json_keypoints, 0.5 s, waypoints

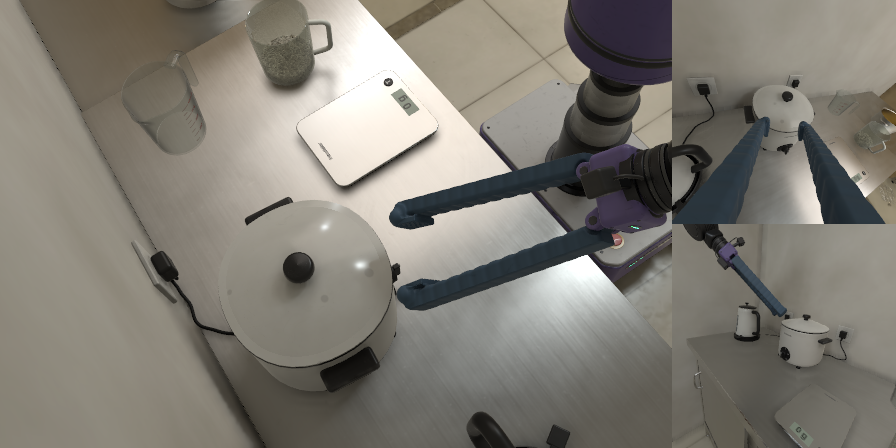R 273 -733 1157, -45 -59 -67, -86 48 16, 76. Camera 556 -914 1979, -42 13 -90, 53 84 -12
{"arm": {"points": [327.1, -662.8, 1238.2, 314.2, -756.1, 1149.6, 231.4, -710.0, 1165.2]}}

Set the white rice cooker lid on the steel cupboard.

{"arm": {"points": [265.6, -751.0, 1292.7, 271.9, -825.1, 1187.0, 187.0, -780.7, 1194.5]}}
